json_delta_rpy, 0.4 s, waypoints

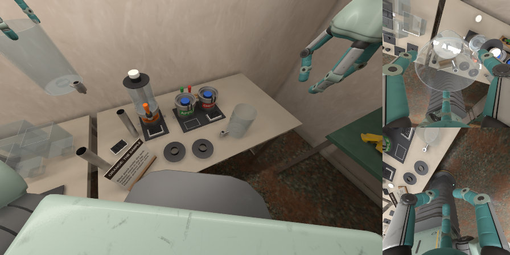R 384 -250 1353, 0 0 -100, -82 -58 0, 32, tips 0 -24 147, 20 12 146, -21 12 146. L 470 543 1410, -1 1 -100, 98 -18 -1, 123, tips 0 73 147, 59 -34 147, -59 -34 147. Base. Camera 99 9 1528, 58 6 -81, 10 -100 0

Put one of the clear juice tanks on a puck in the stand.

{"right": {"position": {"x": -0.5, "y": -0.9, "z": 0.0}, "index": {"index_x": 0.3, "index_y": 0.1, "index_z": 0.1}, "middle": {"middle_x": 0.6, "middle_y": 0.9, "middle_z": -0.6}}, "left": {"position": {"x": -11.1, "y": -27.7, "z": 37.7}, "rotation": {"roll": 0.0, "pitch": 0.0, "yaw": -9.5}, "grip": 0.76, "thumb": {"thumb_x": 0.0, "thumb_y": -19.6, "thumb_z": 2.2}, "index": {"index_x": -18.9, "index_y": 17.0, "index_z": 1.0}, "middle": {"middle_x": 19.5, "middle_y": 16.2, "middle_z": 1.0}}, "base": {"forward": -0.1, "left": 0.0, "turn_left": 0.0}}
